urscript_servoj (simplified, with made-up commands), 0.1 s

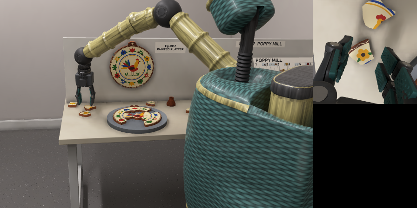R joints 127 -2 15 72 -17 -56 70, 915 -91 75, 3 -5 -100, -77 -64 0, 51. Torso joints 486. Base. Camera -398 946 711, 59 -72 -36, -76 -65 4
servoj([2.2236, -0.0274, 0.2567, 1.2625, -0.2916, -0.9696, 1.2242])
rq_move(140)
set_torso([0.486])
set_base([0.000, 0.000, 0.0000])

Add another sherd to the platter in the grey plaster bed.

servoj([2.1166, -0.0503, 0.2377, 1.0532, -0.2959, -1.0436, 1.1827])
set_base([0.000, 0.000, 0.0001])
